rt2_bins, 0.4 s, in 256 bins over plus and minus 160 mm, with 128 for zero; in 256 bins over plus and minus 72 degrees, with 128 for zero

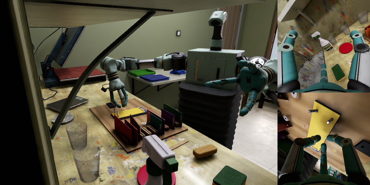R 452 -350 60, -2 37 -93, -51 -80 -31, 20, tips 0 -18 146, 15 9 147, -16 9 146. L 541 197 287, 91 -40 -8, -41 -90 -16, 142, tips 0 82 147, 71 -41 147, -71 -41 147. Base. Camera 1116 298 445, -74 -59 -32, -62 78 -1

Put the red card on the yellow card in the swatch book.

0 166 174 142 113 110 178 235 128 129 129 127 128 129 129 127 129 128 128 128 128 128 128 0 128 128 128 128 128 128 128 128 128 128 128 128
